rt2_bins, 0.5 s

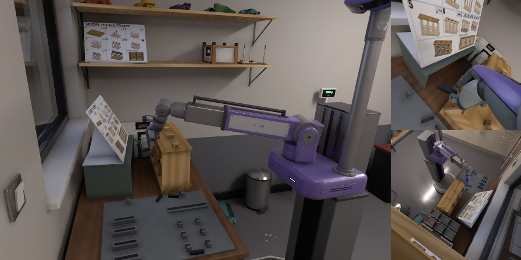R 690 -280 272, 7 17 -98, 25 -96 -15, 0, tips 16 41 122, 16 64 123, 7 34 75, -8 29 67, -17 31 59. Base. Camera 821 924 757, -27 -91 -31, -96 28 3

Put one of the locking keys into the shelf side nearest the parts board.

0 100 108 153 133 122 201 255 128 131 127 128 126 127 128 127 126 128 128 126 128 128 127 128 128 128
